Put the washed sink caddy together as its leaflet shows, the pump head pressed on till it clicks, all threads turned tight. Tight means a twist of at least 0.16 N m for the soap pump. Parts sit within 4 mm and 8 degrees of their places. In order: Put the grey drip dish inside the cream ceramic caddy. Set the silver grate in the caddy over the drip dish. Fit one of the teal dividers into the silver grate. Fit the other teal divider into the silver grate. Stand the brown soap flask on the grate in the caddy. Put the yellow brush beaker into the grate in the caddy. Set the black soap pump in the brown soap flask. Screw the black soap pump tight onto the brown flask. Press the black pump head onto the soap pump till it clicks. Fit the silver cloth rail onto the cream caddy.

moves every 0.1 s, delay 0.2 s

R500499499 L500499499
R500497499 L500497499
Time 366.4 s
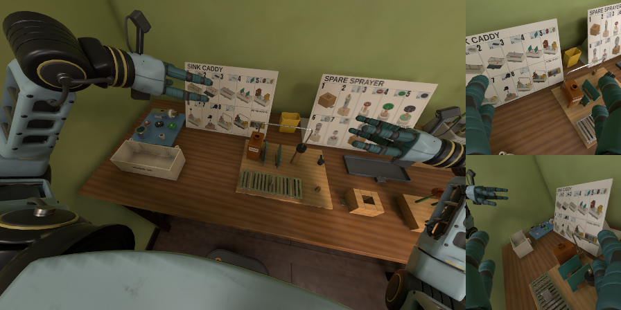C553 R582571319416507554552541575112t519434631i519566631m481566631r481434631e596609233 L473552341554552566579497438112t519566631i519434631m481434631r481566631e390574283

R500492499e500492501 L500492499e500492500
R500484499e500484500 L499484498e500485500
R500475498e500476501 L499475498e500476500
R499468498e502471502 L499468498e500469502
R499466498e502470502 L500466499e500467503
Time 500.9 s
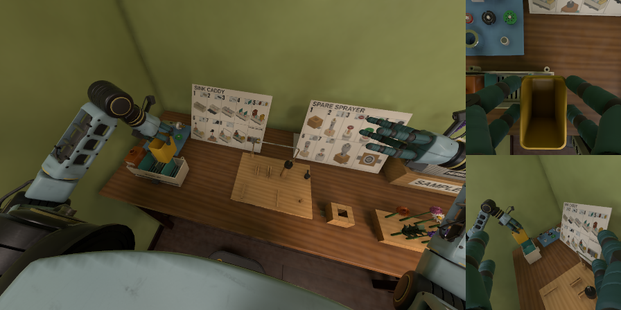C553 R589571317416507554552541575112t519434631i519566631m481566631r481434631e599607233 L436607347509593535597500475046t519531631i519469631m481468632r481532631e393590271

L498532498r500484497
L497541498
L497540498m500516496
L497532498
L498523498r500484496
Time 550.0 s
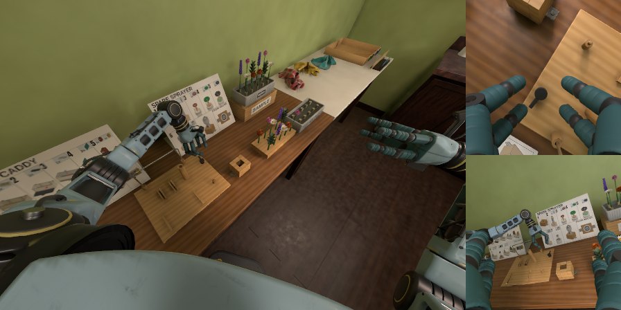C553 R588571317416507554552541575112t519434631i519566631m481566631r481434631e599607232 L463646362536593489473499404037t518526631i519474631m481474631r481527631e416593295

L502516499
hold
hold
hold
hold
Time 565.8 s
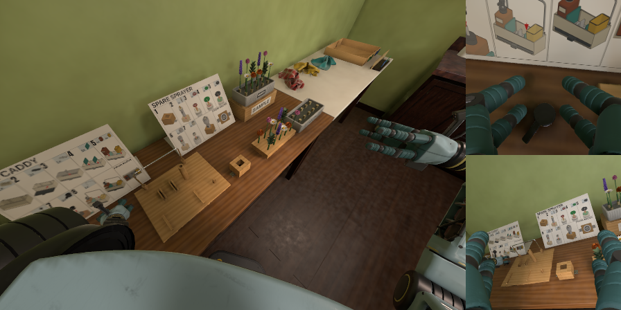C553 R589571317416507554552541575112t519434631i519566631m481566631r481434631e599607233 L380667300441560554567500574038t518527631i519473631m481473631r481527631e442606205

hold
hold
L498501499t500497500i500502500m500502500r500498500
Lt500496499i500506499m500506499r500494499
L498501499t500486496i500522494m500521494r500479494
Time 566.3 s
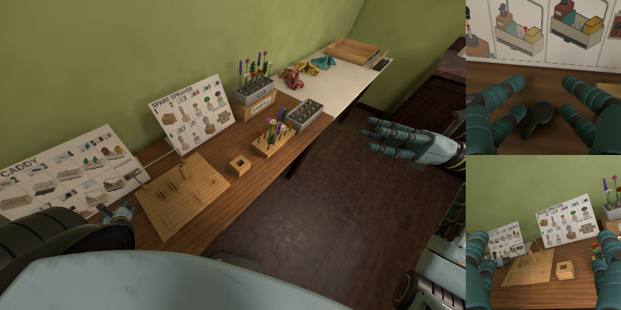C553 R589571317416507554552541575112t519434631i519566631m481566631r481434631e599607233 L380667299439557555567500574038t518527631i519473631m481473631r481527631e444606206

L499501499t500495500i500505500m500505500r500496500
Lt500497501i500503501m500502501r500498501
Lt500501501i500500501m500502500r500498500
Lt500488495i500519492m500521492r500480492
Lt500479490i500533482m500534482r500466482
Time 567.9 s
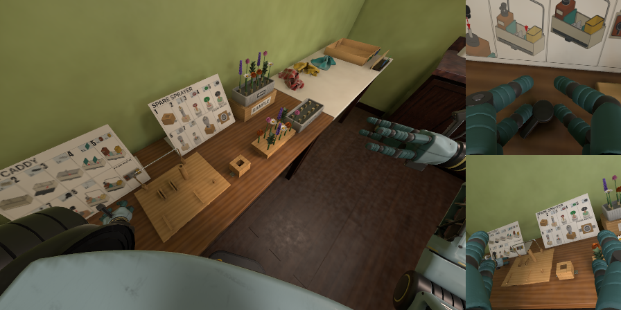C553 R589571317416507554552541575112t519434631i519566631m481566631r481434631e599607233 L380668299439557555567500574021t518519631i519482631m481481632r481519632e444606206

L499481500
L499469500m500504499
L498459505501501500500m500505499r500496499e481487487
L497453513501503500500m500505498r500495498e474488490
L496449524500506500500e470494498
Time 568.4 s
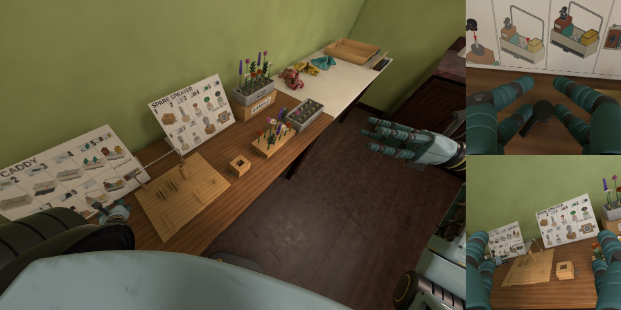C553 R589571317416507554552541575112t519434631i519566631m481566631r481434631e599607233 L380659300439557555567500574019t518518631i519483631m481481632r481519632e441603203

L494447533500508500500m500505498e464497506
L494446538500509500500r500495498e456498512
L494445541500510500500m500506498
L494445541500510500500r500494498
L494445540500510500500e447492525
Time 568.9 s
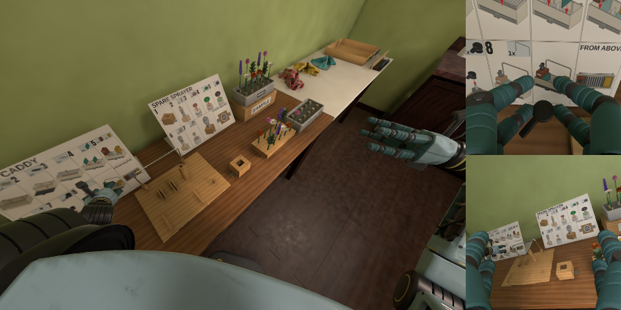C553 R589571317416507554552541575112t519434631i519566631m481566631r481434631e599607233 L378638312445557560574500567019t518518631i519483631m481481632r481519631e426601205

L494449537501510500500m500506498e451490526
L495455533501509500500
L496465526501507500500r500493498
L497474518500505500500
L498484510m500507497
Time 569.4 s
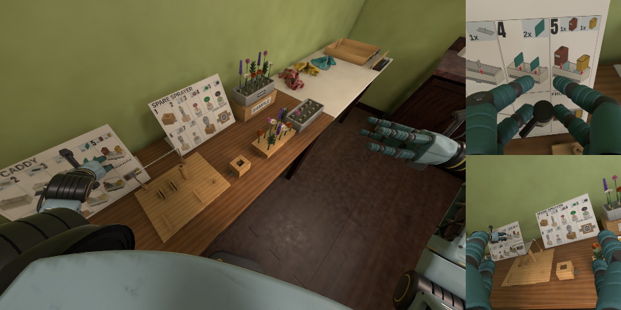C553 R589571317416507554552541575112t519434631i519566631m481566631r481434631e599607233 L376619327453557567582500557019t518518631i519483631m481481631r481519631e408598214

hold
Lr500492498
hold
Lm500507498
hold
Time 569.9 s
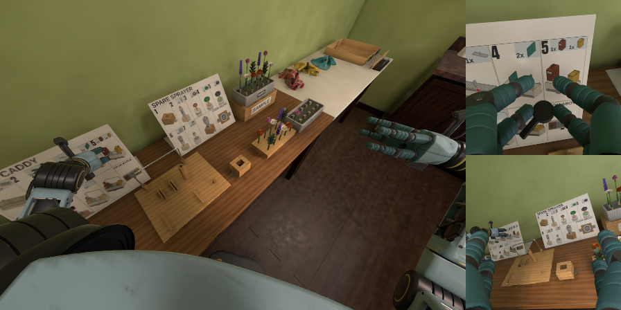C553 R589571317416507554552541575112t519434631i519566631m481566631r481434631e599607233 L376615330455558568583500555019t518518631i519483631m481481631r481519631e405597217

Lm500508498
Lr500492497 B500500501
Lr500491497 B500499504
B500499507
B500499509
Lm500509498 B500498511
B500498513
B500498514
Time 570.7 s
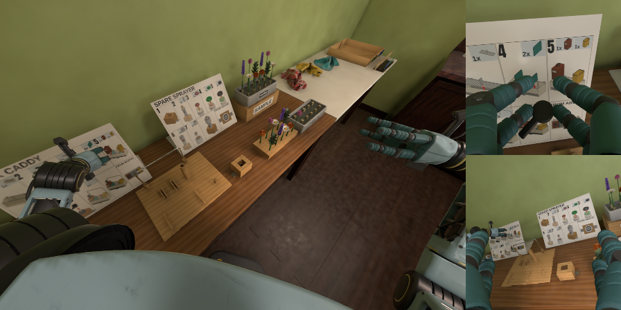C553 R589571317416507554552541575112t519434631i519566631m481566631r481434631e599607234 L376615330455558568583500555019t518518631i519483631m481481631r481518631e405597217

Lm500510497 B500497515
B500497516
B500497517
Lr500491497 B500497517
Lm500510496 B500498516
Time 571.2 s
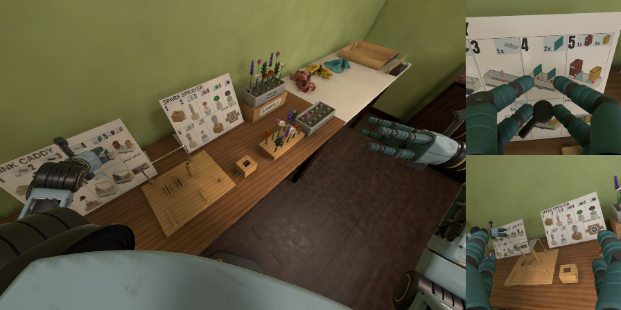C553 R589571317416507554552541575112t519434631i519566631m481566631r481434631e599607234 L375615330455558568583500555019t518518631i519483631m481481632r481518631e405597216

Lr500490497 B500498514
Lm500511496 B500498513
B500498512
B500498509
B500499506
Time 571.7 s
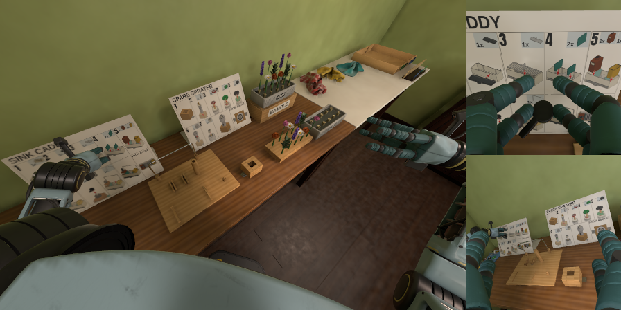C553 R589571317416507554552541575112t519434631i519566631m481566631r481434631e599607233 L376615330455558568583500555019t518518631i519483631m481482631r481518631e405597217

B500500504
B500500503
Lm500511496 B501498507
Lr500489497 B501497517
B500495529
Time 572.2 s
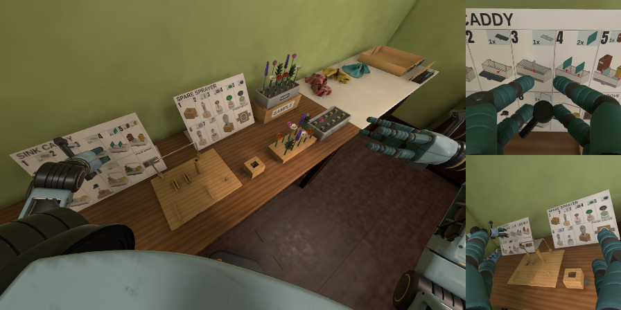C553 R589571317416507554552541575112t519434631i519566631m481566631r481434631e599607234 L376615330455558568583500555019t518518631i519483631m481482631r481518631e405597217

Lm500512496 B500493540
B500492551
B501491559
B501489566
Lr500488496 B501488572
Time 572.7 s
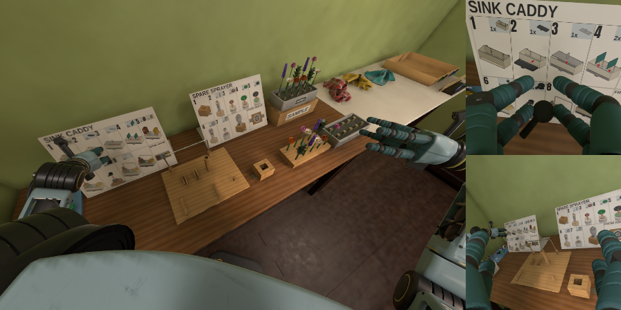C553 R589571317416507554552541575112t519434631i519566631m481566631r481434631e599607236 L375615330455558568583500555019t518518631i519483631m481482631r481518632e405597215

B501488576
B501488577
B501487577
B501487575
B501488572
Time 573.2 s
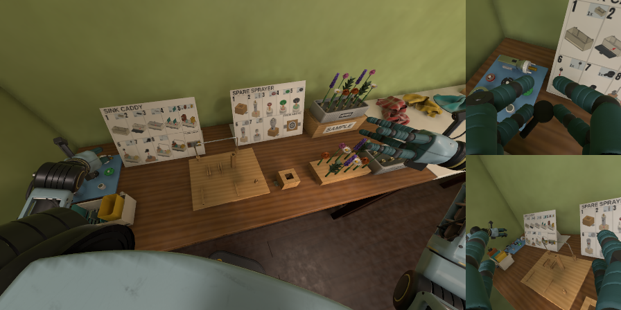C553 R589571317416507554552541575112t519434631i519566631m481566631r481434631e599607236 L375615330455558568583500555019t518518631i519483631m481482631r481518632e405597214

Lr500487495 B501490566
B501491559
B501492550
Lm500513496 B500493541
B500495530
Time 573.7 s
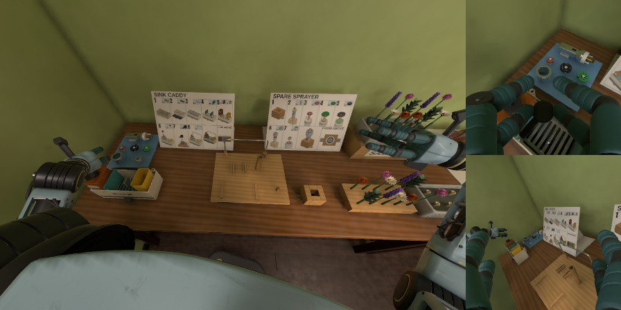C553 R589571317416507554552541575112t519434631i519566631m481566631r481434631e599607235 L375615330455558568583500555019t518518631i519483631m481482631r481518631e405597215

B500497518
hold
hold
B500500500
hold
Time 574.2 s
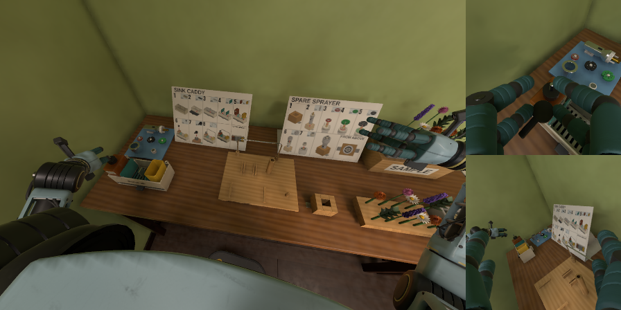C553 R589571317416507554552541575112t519434631i519566631m481566631r481434631e599607233 L375615330455558568583500555019t518518631i519483631m481482631r481518631e404597217

Lm500514496
Lr500487495
L500501501m500514495
L498506512500503500500
L496511522500505500500
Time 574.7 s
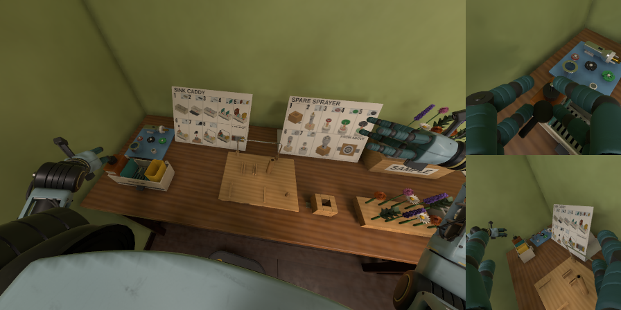C553 R589571317416507554552541575112t519434631i519566631m481566631r481434631e599607233 L376615330455558568583500555019t518518631i519483631m481482632r481518631e405598217

L495512525500505500500
L496510521501504500500
L498506512m500514494
hold
L500500500500501500500
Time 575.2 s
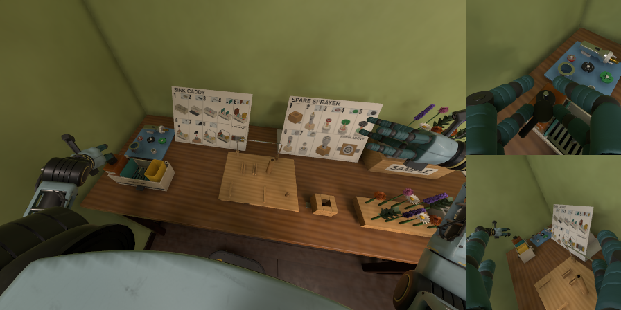C553 R589571317416507554552541575112t519434631i519566631m481566631r481434631e599607233 L374619338458557570586500551019t518518631i519483631m481482632r481518631e402599223

Lm500514494r500486495
hold
Lm500515495
L499500501
L497500505500499500500e496500507
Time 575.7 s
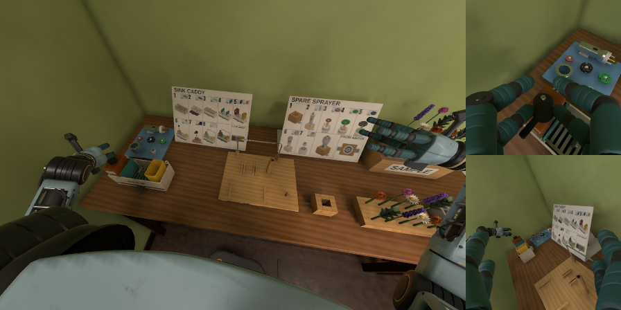C553 R589571317416507554552541575112t519434631i519566631m481566631r481434631e599607233 L374620339459557571586500550019t518518631i519483631m481482631r481518631e401599224

L493501510500497500500e494501513
L491502514
L490503515500497500500
L493505512r500485495
L495506507501498500500
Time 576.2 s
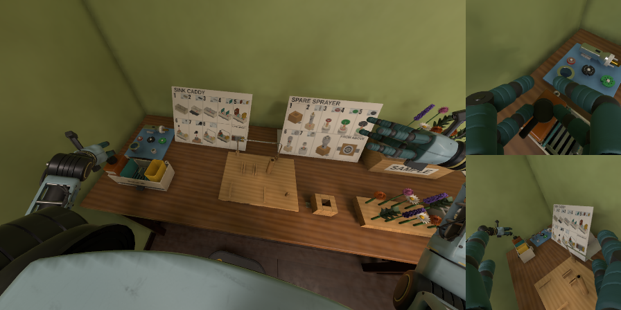C553 R589571317416507554552541575112t519434631i519566631m481566631r481434631e599607233 L372620342457558570585500552019t518518631i519483631m481482631r481518631e399599229

L498507502
L500508500
L500509499500500500500
L500509499
L500511499
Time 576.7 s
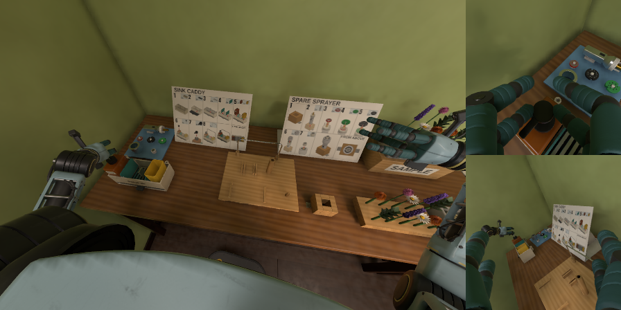C553 R589571317416507554552541575112t519434631i519566631m481566631r481434631e599607233 L370623345456557569584500554019t518518631i519483631m481482631r481518631e400601231

L500511499
L499510499m500516494
L499509500
hold
hold
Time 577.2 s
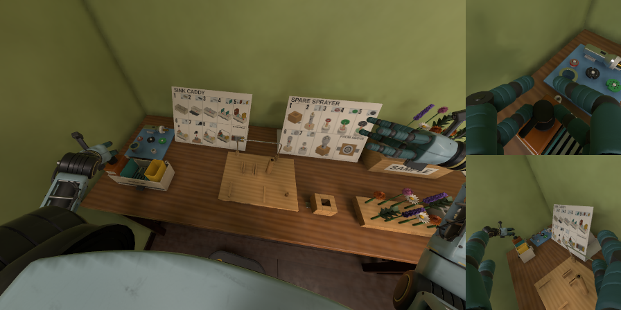C553 R589571317416507554552541575112t519434631i519566631m481566631r481434631e599607234 L370625345456557569584500554019t518518631i519483631m481482631r481518631e400601231

hold
L499504499r500484495
L499500499
L499497500e497497500
L499495500e496496500
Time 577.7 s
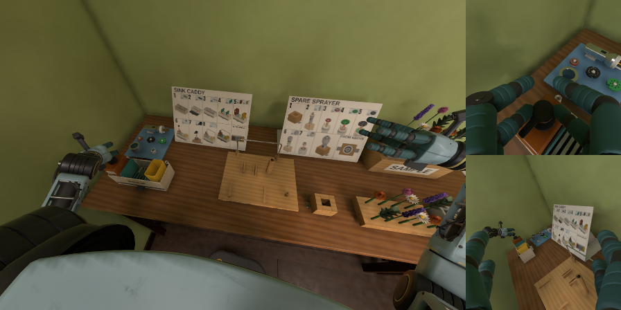C553 R589571317416507554552541575112t519434631i519566631m481566631r481434631e599607233 L370626345456557569584500554019t518518631i519483631m481482631r481518631e401601231

L500494499r500484494
L500494499
hold
Lm500517494
hold
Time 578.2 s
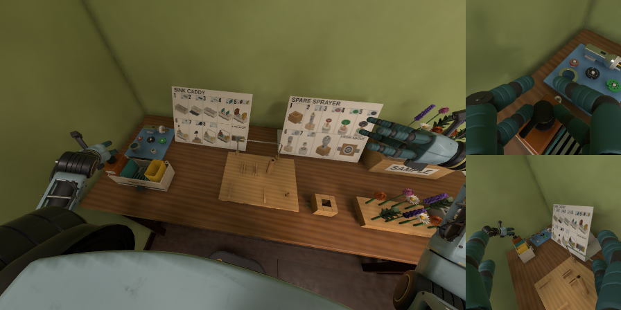C553 R589571317416507554552541575112t519434631i519566631m481566631r481434631e599607233 L371624345456557569584500554019t518518631i519483631m481482631r481518632e400600231

hold
L501500501
L502500503r500484493
L503503503
L502504502t500506500i500494500m500511495r500489494
L501504500t500510500i500489500m500505496r500496496
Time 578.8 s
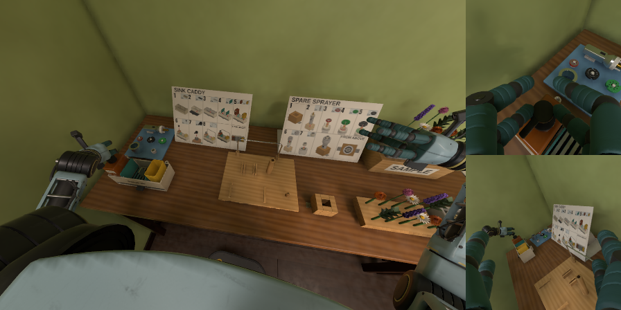C553 R589571317416507554552541575112t519434631i519566631m481566631r481434631e599607233 L371624345456557569584500554019t518518631i519483631m481482631r481518631e400601232

Li500490500m500503496r500498496
Lm500501497r500499497
Lm500500498r500500498
Lm500498499r500502500
Lm500497500r500503501
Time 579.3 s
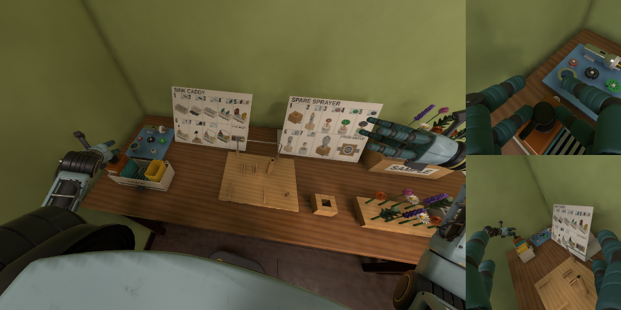C553 R589571317416507554552541575112t519434631i519566631m481566631r481434631e599607233 L371625346456557569584500554038t518527631i519473631m481481629r481519629e400601232

Lm500495501r500504501
Lm500493502r500506502
Lm500494502
Lr500504502
hold
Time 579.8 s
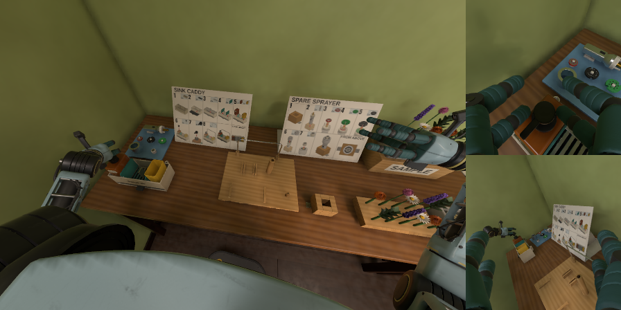C553 R589571317416507554552541575112t519434631i519566631m481566631r481434631e599607233 L371625346456557569584500554039t518528631i519472631m481475630r481525630e400601232

hold
L500491499m500499501r500501500
L501481499
L502471499e491492503
L507467499499502501500t500495500i500505500m500505500r500494500e489491503
L522475501498507505500r500490500e490491502
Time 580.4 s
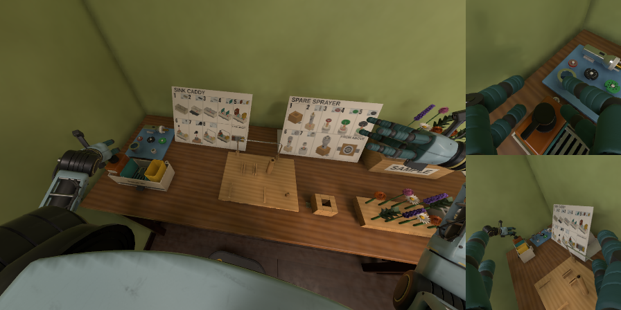C553 R589571317416507554552541575112t519434631i519566631m481566631r481434631e599607233 L371622346456557569584500554039t518528631i519472631m481472631r481528631e399600232

L539488504496512508500t500495500i500505500m500505500r500495500e492493502
L554501505495517511500t500495500i500506500m500505500r500495500e494494502
L562508506494519512500t500495500i500505500m500505500r500497500e494495504
L565510506494521513500t500497499i500505499m500505499r500495499e493495509
L566509506494521513500t500490496i500516494m500516494r500483494e492495514
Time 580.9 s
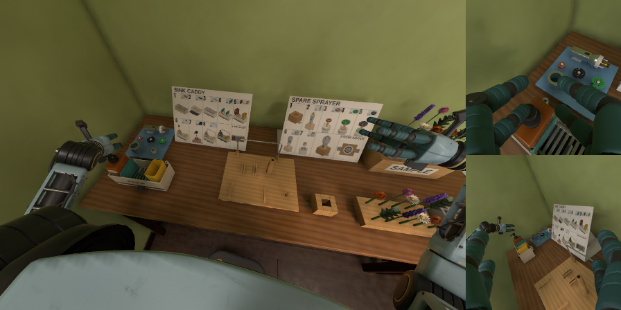C553 R589571317416507554552541575112t519434631i519566631m481566631r481434631e599607233 L384616348460557572590510542026t518521631i519478631m481478631r481521631e396597233

L566508506494521513500t500496499i500506498m500506498r500494498e490494520
L567507507493522513500t500492498i500512496m500512496r500489496e490494526
L567507507493522513500t500505502i500493503m500494503r500508503e490494532
L567506507493522513500i500493503m500493503e492495538
L566506507493522513500e496497542
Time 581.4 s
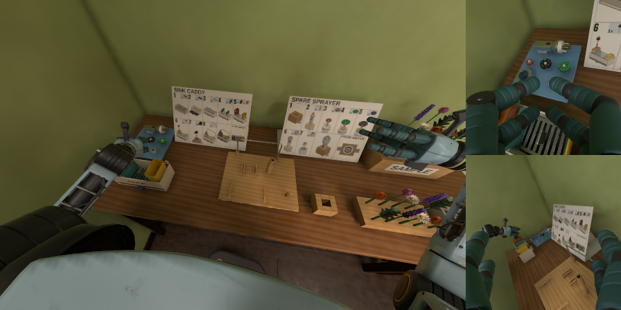C553 R589571317416507554552541575112t519434631i519566631m481566631r481434631e599607233 L411619351471557577594530514005t518512629i519490628m481490628r481509628e393595242

L566506506493522513500e501501544
L566506506493522513500e508505545
L566506507493522513500e516511544
L566506507494521513500e524515542
L566506507494522513500
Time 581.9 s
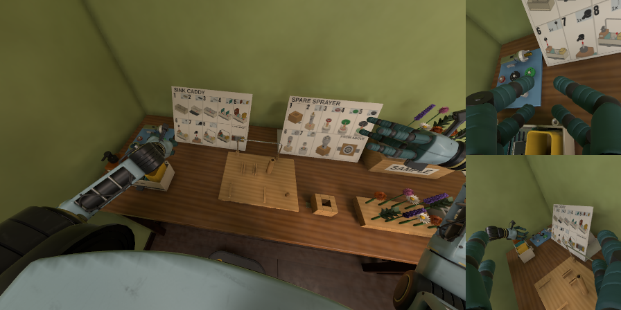C553 R589571317416507554552541575112t519434631i519566631m481566631r481434631e599607233 L438622354482560578587547483019t518518631i519483631m481482631r481518631e394597259

L567506507493522513500
L568505508493522513500
L569505508493522513500
L569505508493522513500
L568505507493523513500e544507536
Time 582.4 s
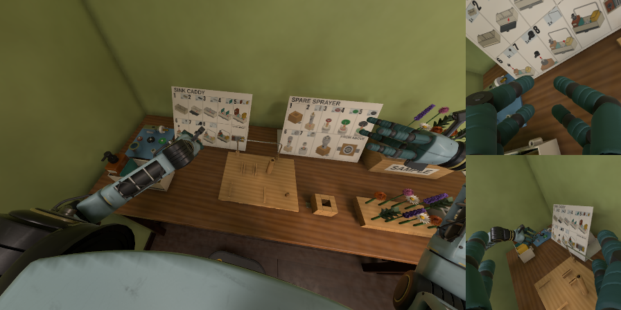C553 R589571317416507554552541575112t519434631i519566631m481566631r481434631e599607233 L464625357492565576568559456020t518518631i519482631m481482631r481518631e408605274

L568505507493523513500e545503536
L568505507494522513500e547499534
L568505508494522513500
L568504508493522513500
L568504507493522512500
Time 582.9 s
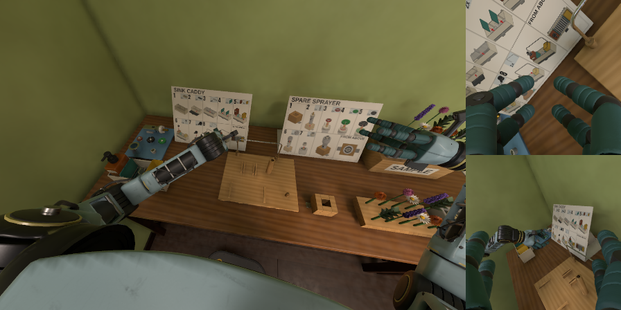C553 R588571317416507554552541575112t519434631i519566631m481566631r481434631e599607232 L491628360501571570540564435020t518518631i519482631m481482631r481518631e427606287

L568504507493522512500
L567504507493522512500
L562504506494520512500
L554503505495518510500
L542502504496514508500
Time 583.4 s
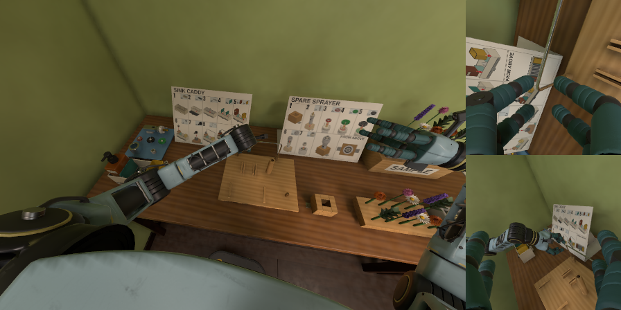C553 R588571317416507554552541575112t519434631i519566631m481566631r481434631e599607232 L518631363507578562507562422020t518518631i519482631m481482631r481518631e448602297

L530501502497511505500
L517500501
hold
hold
hold
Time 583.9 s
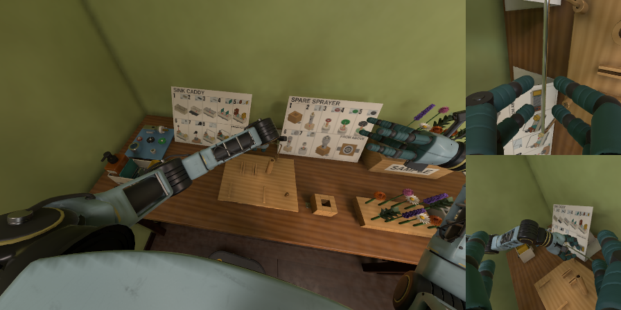C553 R588571317416507554552541575112t519434631i519566631m481566631r481434631e598607232 L532632365508582557488558419020t518518631i519482631m481482631r481518631e459597299

hold
L501507505500500500500
L502514510
L502519513
L501518513
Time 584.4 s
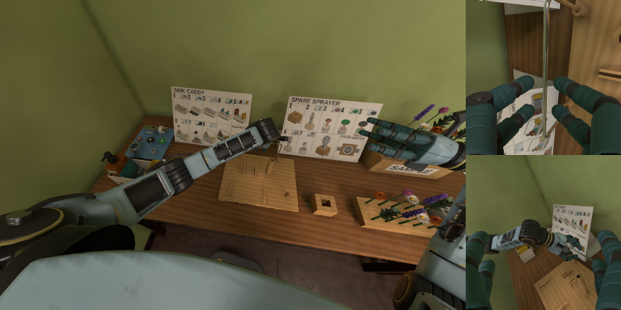C553 R588571317416507554552541575112t519434631i519566631m481566631r481434631e598607232 L533634366509582557488557419020t518518631i519482631m481482631r481518631e461596299

L499513508
L499507504
hold
Lt500496500i500505500m500505500r500495500
hold
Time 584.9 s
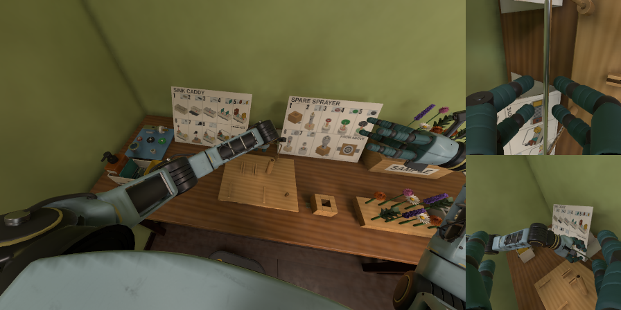C553 R588571317416507554552541575112t519434631i519566631m481566631r481434631e598607232 L534639370509582557488557419020t518518631i519482631m481482631r481518631e463596299

Lt500496500i500505500m500505500
Lt500496500i500505500m500505500r500495500
Lt500496500i500505500m500505500r500495500
Lt500496500i500505500m500505500
Lt500496500i500505500m500505500r500495500
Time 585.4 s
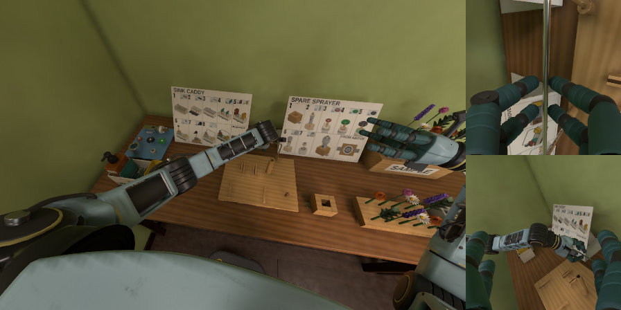C553 R588571317416507554552541575112t519434631i519566631m481566631r481434631e598607232 L534639370509582557488557419007t518512631i519489631m481489631r481511631e463596299

Lt500496500i500501500m500501500r500500499
Lt500499499i500504498m500503498r500497498
Lt500498498i500506497m500506497r500494497
Lr500494498
Lm500505498
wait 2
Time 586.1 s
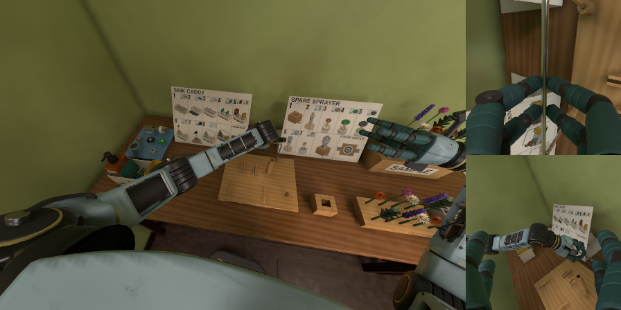C553 R588571317416507554552541575112t519434631i519566631m481566631r481434631e598607232 L534639370509582557488557419002t518510630i519492631m481491631r481510631e463596299

hold
hold
L498498499
hold
hold
L498499498
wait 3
L499496499
L499491499e499495505
L499478499
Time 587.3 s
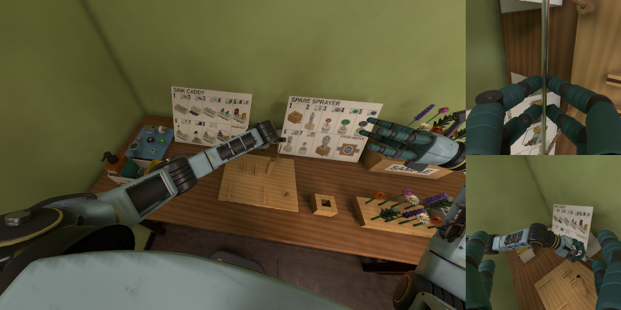C553 R588571317416507554552541575112t519434631i519566631m481566631r481434631e598607232 L533639370509582557488557419002t518510630i519492631m481491631r481510631e462596299

L497466499
L488461498
L476464497
L457473495
L441484493499500500500
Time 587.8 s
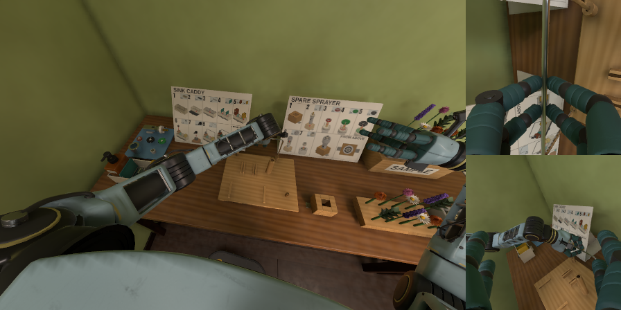C553 R588571317416507554552541575112t519434631i519566631m481566631r481434631e598607232 L532629369509582557488557419002t518510630i519492631m481491631r481510631e459594302

L430491492
L425494492
L423495491e435503488
L423496491
L423496491499500501500
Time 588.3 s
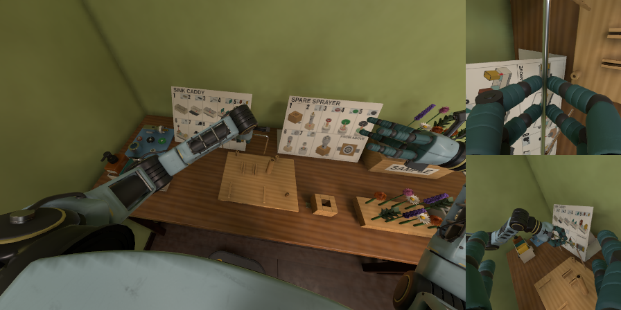C553 R588571317416507554552541575112t519434631i519566631m481566631r481434631e599607232 L509623367510582556488557419002t518510630i519492631m481491631r481510631e436598299

L423496491
L423495491
L424495491499499501500
L423496491
L424496491
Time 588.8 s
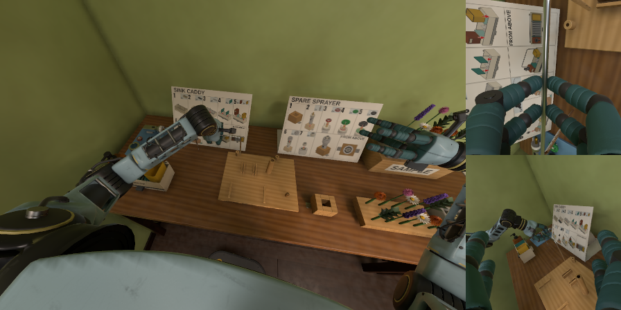C553 R589571317416507554552541575112t519434631i519566631m481566631r481434631e599607232 L479621364510582556487557419002t518510630i519492631m481491631r481510631e410595290

L423495491499500501500e442454466
L424495490e445441465
L429494491499500501500e452428469
L435494491e462404476
Re501499500 L439494492499501501500e480379488
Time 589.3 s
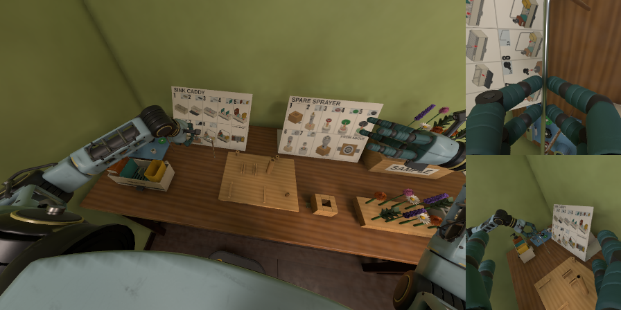C553 R589571317416507554552541575112t519434631i519566631m481566631r481434631e599607232 L448620361509583555488556418002t518510630i519492631m481491631r481510631e387575275

L438494491e499375494
L431493491
L424492491499499500500
L425491491
L430492492
